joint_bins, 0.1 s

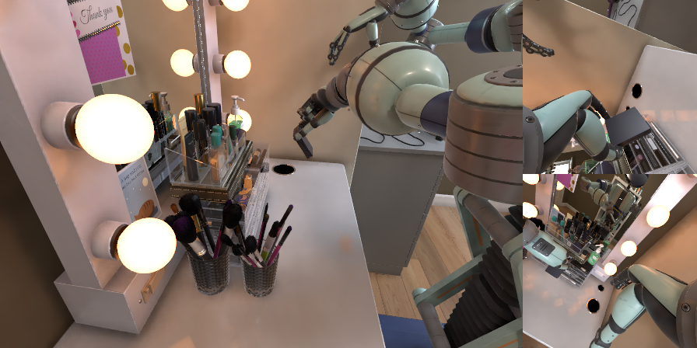R joints 59 72 -33 138 -109 96 -125, 429 -295 395, -1 0 -100, 100 0 -1, 96, tips 15 -12 123, 21 106 124, 4 106 125, -13 107 122. L joints 76 18 -88 103 38 -50 -5, 561 -108 248, 66 0 -75, -1 100 0, 31, tips 14 -15 124, 15 -78 125, 6 -45 63, -10 -43 56. Torso joints 463. Camera 553 539 482, 14 -86 -49, -99 -16 1

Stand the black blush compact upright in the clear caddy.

128 128 128 128 128 128 128 255 128 128 128 128 128 128 128 128 128 128 128 128 129 130 130 132 115 127 128 43 128 128 128 128 128 128 128 128 128 128 128 128 128
